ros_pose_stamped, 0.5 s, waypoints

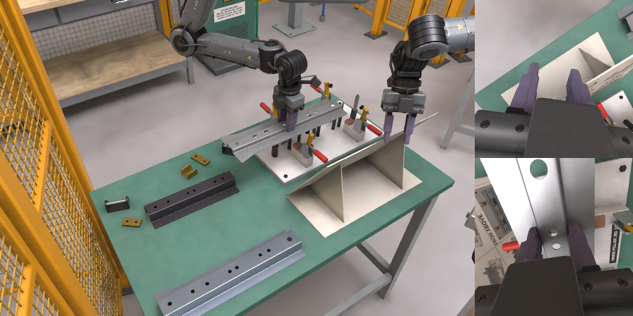R 159 -71 198, 1 -1 -100, -80 -60 0, 36. L 327 210 302, 39 0 -92, -9 -100 -4, 38. Base. Camera 1145 -101 986, -72 -9 -69, -11 99 -2
right_pose: {position: {x: 0.1590, y: -0.0712, z: 0.1985}, orientation: {x: 0.895, y: -0.446, z: 0.005, w: 0.001}}
right_gripper: {position: 0.0363}
left_pose: {position: {x: 0.3268, y: 0.2102, z: 0.3024}, orientation: {x: -0.979, y: 0.049, z: -0.199, w: 0.009}}
left_gripper: {position: 0.0383}
base: {forward: 0.0000, left: 0.0000, turn_left: 0.000}

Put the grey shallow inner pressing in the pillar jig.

right_pose: {position: {x: 0.0225, y: 0.0265, z: 0.1906}, orientation: {x: 0.897, y: -0.442, z: 0.000, w: -0.001}}
right_gripper: {position: 0.0218}
left_pose: {position: {x: 0.3272, y: 0.2101, z: 0.3024}, orientation: {x: -0.979, y: 0.049, z: -0.199, w: 0.009}}
base: {forward: -0.0001, left: 0.0001, turn_left: 0.000}
